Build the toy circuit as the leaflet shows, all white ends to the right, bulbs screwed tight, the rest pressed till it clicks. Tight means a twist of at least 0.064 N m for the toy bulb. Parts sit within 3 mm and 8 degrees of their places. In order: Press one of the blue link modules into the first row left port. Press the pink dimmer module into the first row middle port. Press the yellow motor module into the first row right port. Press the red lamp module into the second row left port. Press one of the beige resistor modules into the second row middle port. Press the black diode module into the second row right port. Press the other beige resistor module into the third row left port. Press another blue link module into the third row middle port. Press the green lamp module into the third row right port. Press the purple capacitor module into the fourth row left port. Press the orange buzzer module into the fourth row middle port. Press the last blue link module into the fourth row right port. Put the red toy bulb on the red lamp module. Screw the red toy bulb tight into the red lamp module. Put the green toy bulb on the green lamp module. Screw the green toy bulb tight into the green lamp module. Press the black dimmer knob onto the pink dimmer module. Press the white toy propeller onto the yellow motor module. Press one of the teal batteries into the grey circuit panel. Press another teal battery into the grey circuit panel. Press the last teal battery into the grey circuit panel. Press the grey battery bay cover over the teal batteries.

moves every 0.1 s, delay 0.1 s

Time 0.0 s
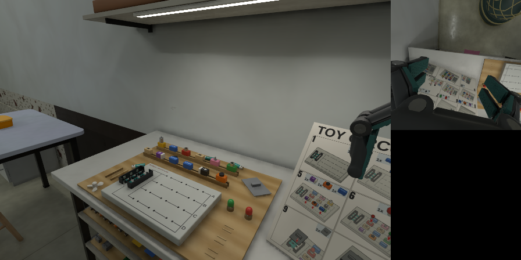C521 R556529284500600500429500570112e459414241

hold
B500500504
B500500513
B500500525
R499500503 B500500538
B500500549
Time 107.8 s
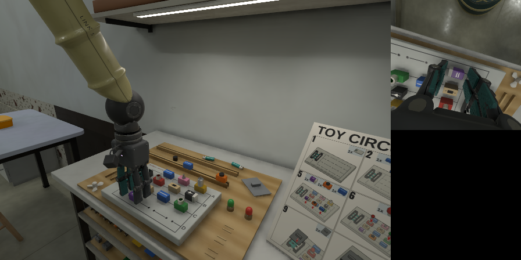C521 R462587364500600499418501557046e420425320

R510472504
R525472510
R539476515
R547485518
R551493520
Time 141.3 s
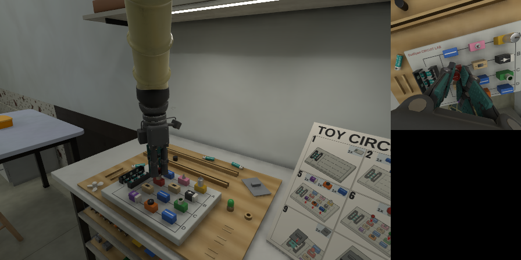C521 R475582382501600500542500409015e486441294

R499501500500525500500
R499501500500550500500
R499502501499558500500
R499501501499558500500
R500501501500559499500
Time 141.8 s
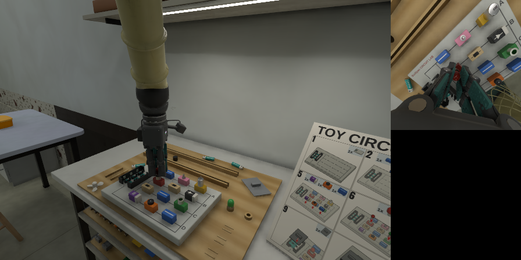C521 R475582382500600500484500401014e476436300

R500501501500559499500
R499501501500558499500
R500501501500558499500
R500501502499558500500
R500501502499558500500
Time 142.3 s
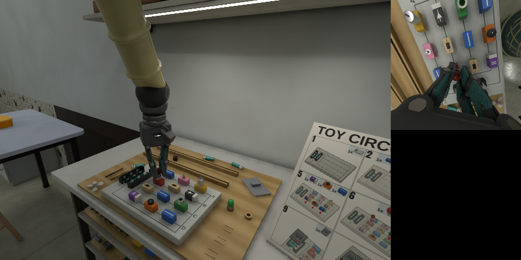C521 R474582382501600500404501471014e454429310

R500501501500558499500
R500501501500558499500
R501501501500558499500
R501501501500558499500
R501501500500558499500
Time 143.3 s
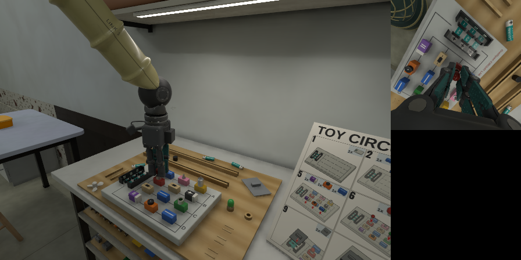C521 R475582382499600499535501594014e413435330

R500501499500559499500e461523519
R500501499500555499507
R499501500499533499500
R500501500499511500500
R500500500
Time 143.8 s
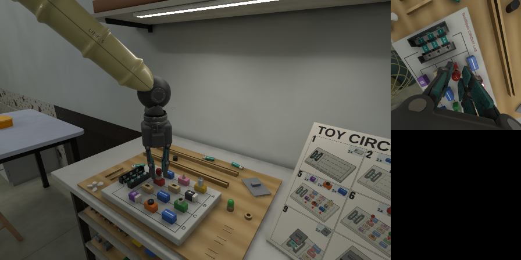C521 R475582382500600500597500525021e396445337

R499500500500495500500
R499500501500475499500
R500499500500453500500
R501499500500443500500e531480485
R501499500501442500500
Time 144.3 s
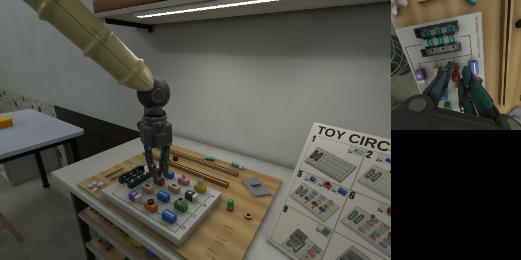C521 R474582382500600499582501558021e401441335

R500499501500443500500
R500499500500442500500
R500500500500442500500
R500500500500442500500
R499499501500442500500
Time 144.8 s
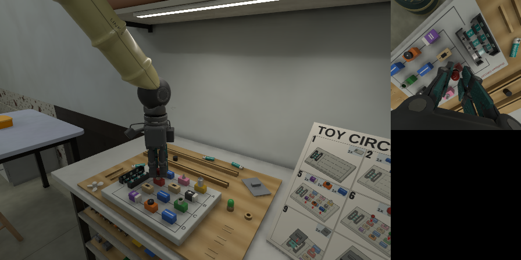C521 R475582382500600499485501599021e421432326

R499499500499442500500
R499499500500443500500
R499500500500443501500
R499499500500442500500
R499499500500442500500
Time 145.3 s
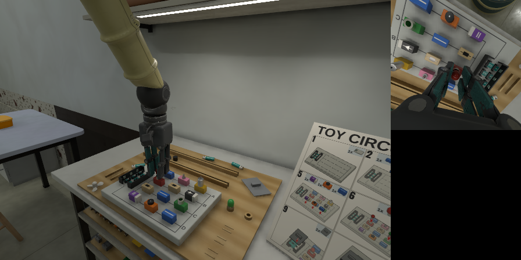C521 R475582382501600499405501530021e443429316

R498500499500442500500
R499500499500443500500e535505481
R499499499500442500500
R499499499500442500500
R500499499500442500500
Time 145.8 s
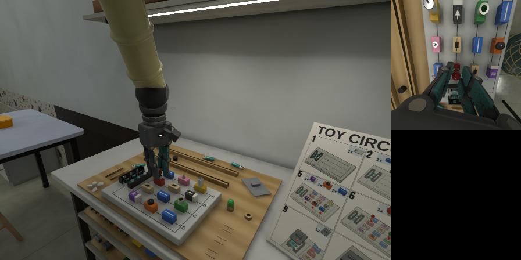C521 R475582382501600500431501428021e463431306

R500500499500443500500
R499500499500443500500
R499500499499446500491
R500500499499467500500
R500500500500489501500
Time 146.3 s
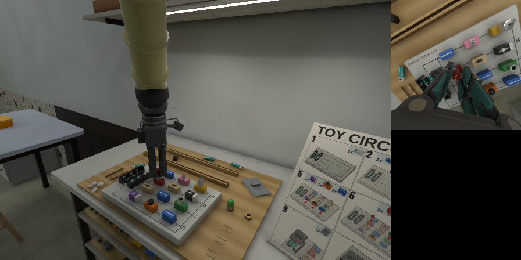C521 R475582382501600500532500405016e484440296

hold
hold
hold
R499501500500525500500
R499502500500549500500
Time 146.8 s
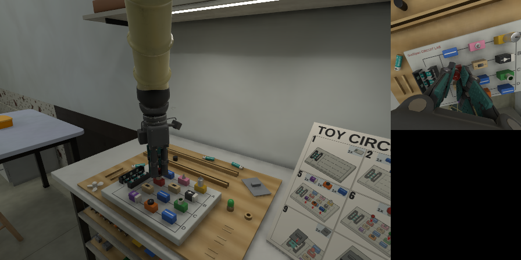C521 R475582382500600500541500409015e486441295

R498502500500558499500
R499502501499559499500
R500502501499559500500
R500501501500558500500
R500501501500559499500
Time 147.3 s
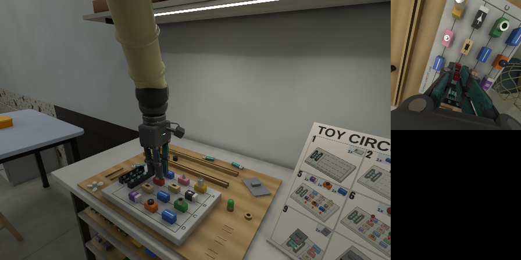C521 R474582382501600500443500418015e467432305

R500501501500559499500
R500501501500558499500
R500501501500559500500
R501501501499559500500
R501501501499559499500
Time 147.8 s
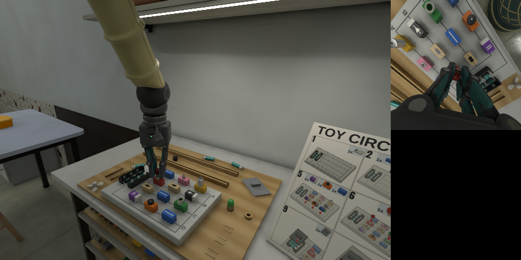C521 R475582382500600499401500515015e446429315

R500501501500559499500
R501501500500559499500
R501501500500558499500
R501501500499559499500
R501501500499559499500
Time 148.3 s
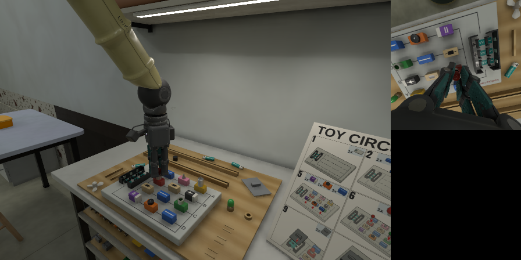C521 R475582382499600499469500595014e425431324

R501501500500559499500
R500501499500558499500
R500501499500559499500
R500501500500559499500
R500501500500554500507
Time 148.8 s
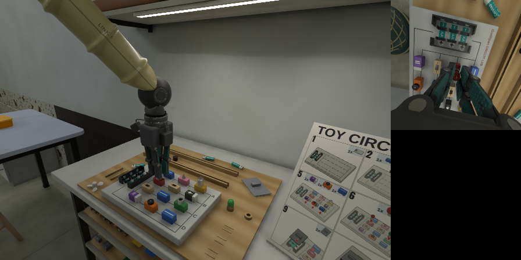C521 R475582382499600500572501569014e405439333

R500501500499534500500e477517511
R500501500499512499500
hold
R499499500500496500500
R500500500500475500500
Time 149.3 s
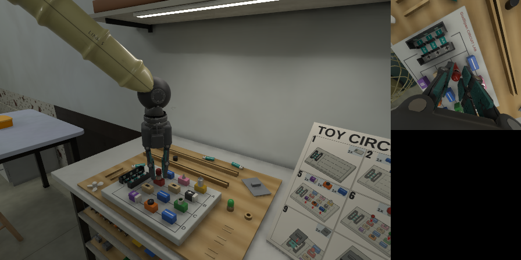C521 R475583382500600500597500524022e395446338

R501500501500453500500
R500499500500444500500
R500499500500442500500
R500499500500441500500
R500499501500442500500e536485483
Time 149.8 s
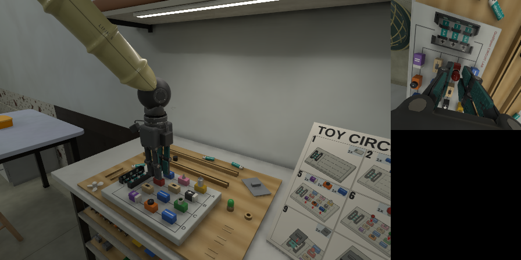C521 R475583382500600499549501587022e409438332

R500499500500443501500
R500500500500442500500
R500499501500442500500
R499499500500442500500
R499499500500442500500
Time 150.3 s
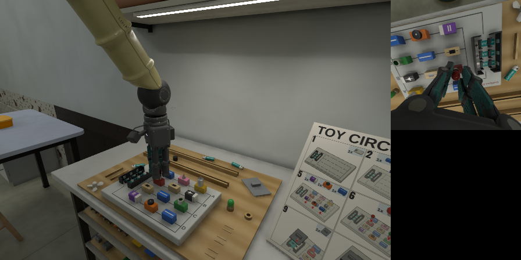C521 R475583382500600499444501583022e429431323

R499500500500442500500
R499500500500442501500
R499499499500443501500
R499499499500442500500e533503482
R498500499500443500500
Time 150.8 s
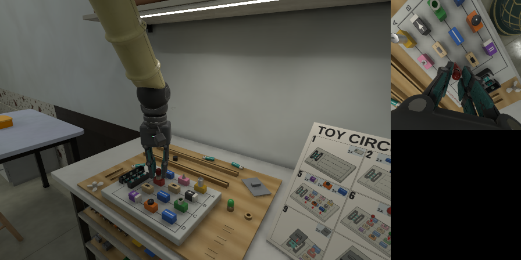C521 R475583382501600499401500486022e451430312

R498499500500442500500
R500499499500442500500
R500500498500443500500
R499500499500443500500
R499500499500442500500
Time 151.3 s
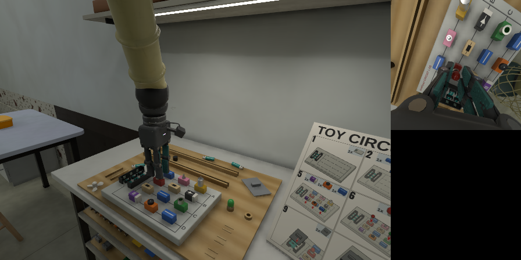C521 R475583382501600500468500405022e471434302

R500500499500446500491
R500500499500467500500
R500500500500489501500
R499500500
hold
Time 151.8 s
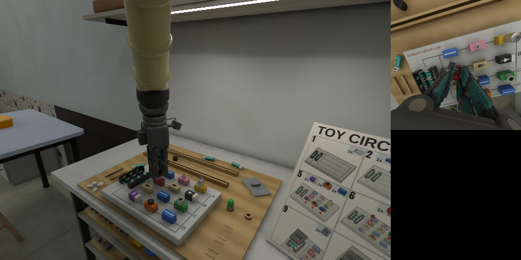C521 R475583382501600500541500409015e485441295

hold
R499501500500525500500
R499501500500550500500
R499501500499558499500
R499501501499559499500
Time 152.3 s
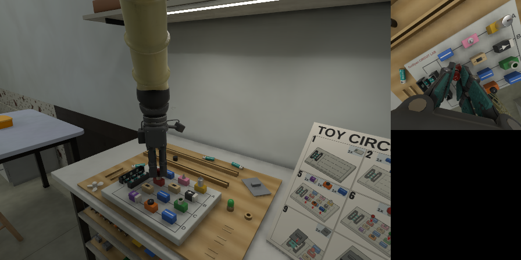C521 R475583382500600500506500400014e479438298

R500501501500558500500
R500501501500558500500
R500501501500558499500
R500501502499558499500
R500501502499558499500
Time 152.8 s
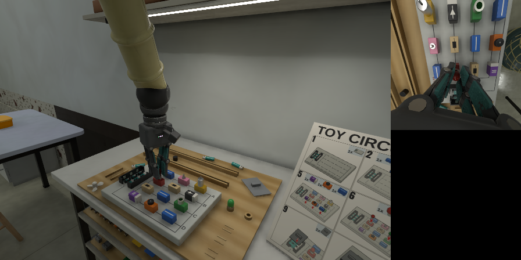C521 R475583382500600500413500451014e458430309

R500501501500558499500
R500501501500558499500
R500501501500558499500
R501501501500557499500
R501501501500558500500
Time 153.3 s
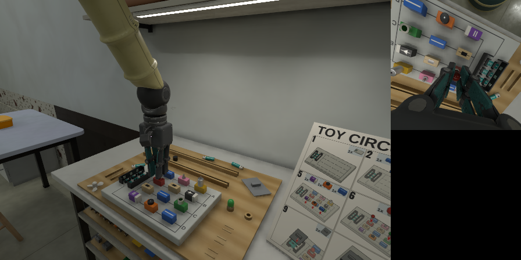C521 R475583382500600499418501557014e436430319

R501501500500558500500
R501501500500557499500
R501501500499558499500
R500501500499559499500
R500501500500558499500
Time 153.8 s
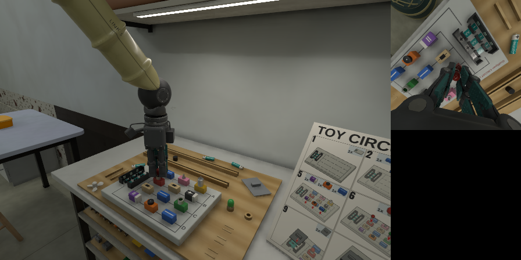C521 R475583382499600499514501599014e416435329

R500501499500558499500
R500501499500558500500
R500501499500558500500
R499501499499557500500
R499501500499557500500e467526515
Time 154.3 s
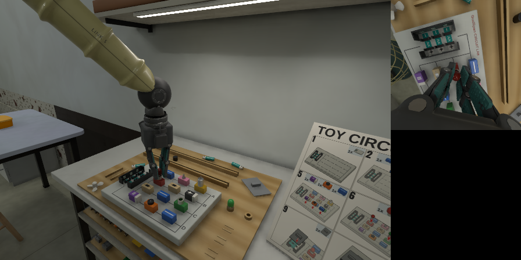C521 R475583382499600500595501532015e397444337

R499501500500556499500
R499501500500554499511
R499501500500536500500
R498501500500514500500
R499500500500503500500
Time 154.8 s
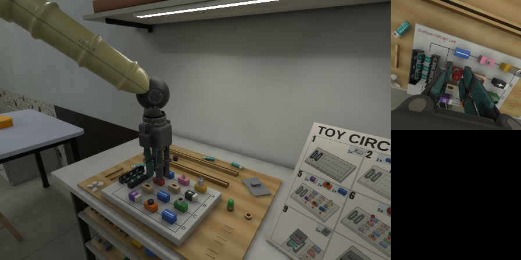C521 R474583382500600501581500442026e384456342

hold
hold
hold
R501499499
R501499498
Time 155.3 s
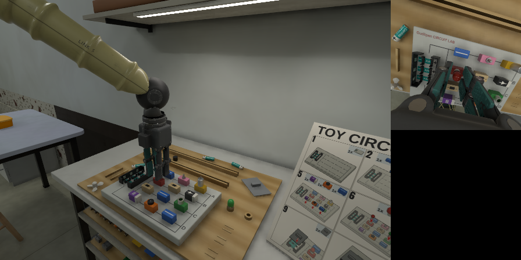C521 R474583382500600501580500440026e383456342

R502499498
hold
hold
hold
R499498500
R500494500e503492496
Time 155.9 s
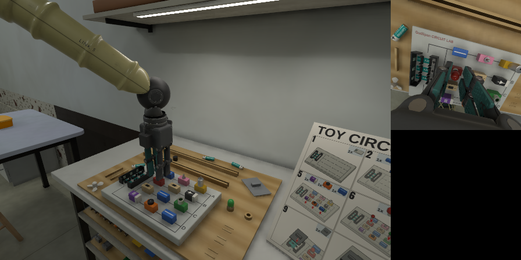C521 R475583382500600501580500440026e384455342

R500486500e508482491
R501480499500498500500e513474486
R506480496500489500500e522470483
R514483494500477500514e528473484
R521488491500464500500
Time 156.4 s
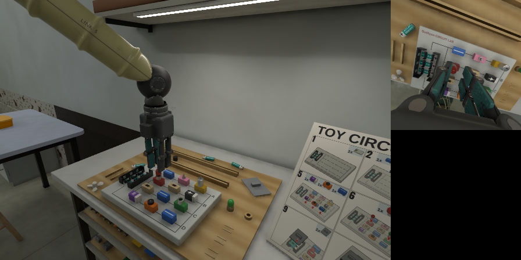C521 R477574381500600501586500450026e390445337

R526492489499455500500
R529495488499452500500
R530497487500451500500
R530498487500451500500
R529500487500451500500
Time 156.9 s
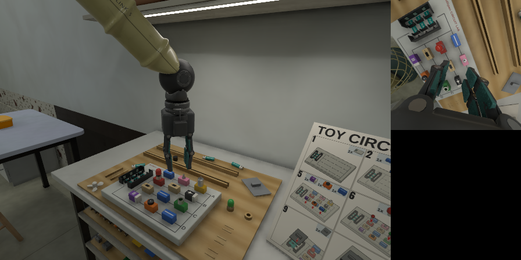C521 R492571375500600500594500534040e414433328

R528501487500451500500
R528502488500451500500
R529503488500452500500
R529505487500452500500
R528507488500451500500
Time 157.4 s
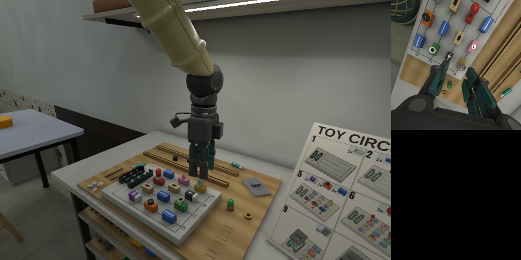C521 R509573369499600499528501596040e443428315

R528509488500451500500
R528512488500451500500
R527515488500453500500
R521519489500461500500
R515519493501472499500
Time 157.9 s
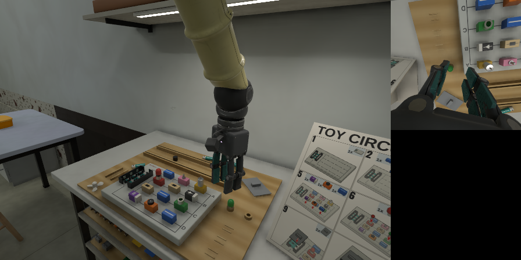C521 R524580362500600498441501581040e471432301

R508515496501484499500
R502510498500494500500
R500505499
R499502500
R499500500
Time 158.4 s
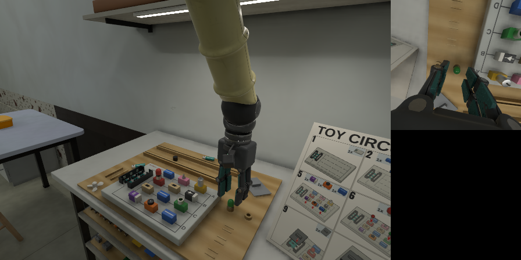C521 R528586361500600499426501567040e480438298

hold
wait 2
R499500501
R498500501
hold
hold
